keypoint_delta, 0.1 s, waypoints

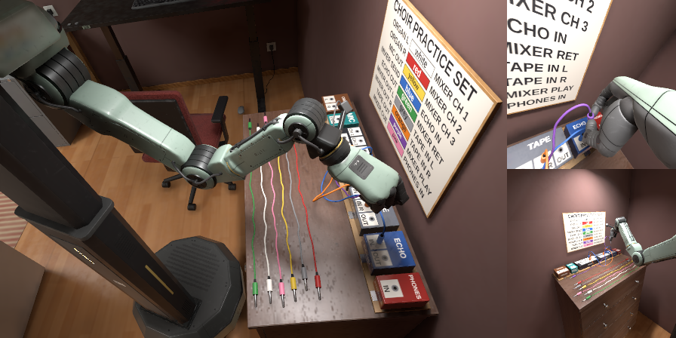R 214 592 389, 30 95 7, 66 -15 -74, 0, tips 22 42 129, 24 69 131, 8 53 76, -13 51 68. Base. Camera 797, -9 76 65, 99 12 0

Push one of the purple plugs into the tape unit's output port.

R495571506531476549529480547t503521488i504481488m500500500r500500500 B499500500
